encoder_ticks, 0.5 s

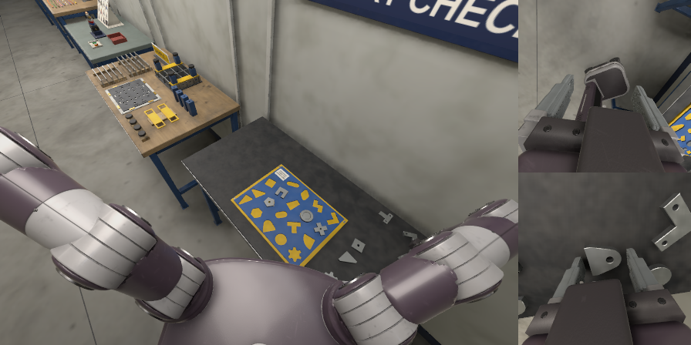R joints 57 67 12 81 0 19 -102, 299 -551 21, 0 0 -100, 71 -71 1, 68. L joints 68 16 29 118 0 16 -11, 168 460 195, 0 0 -100, 84 -54 0, 94. Torso joints 857. Base. Camera 15 9 874, 59 8 -80, 13 -99 0
2692,2808,2187,2974,2051,2266,888,68,2825,2234,2378,3394,2043,2232,1926,94,857,0,0,2048

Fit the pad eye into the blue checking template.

2691,2814,2186,2968,2050,2267,890,42,2825,2234,2378,3394,2043,2231,1927,94,857,0,0,2048
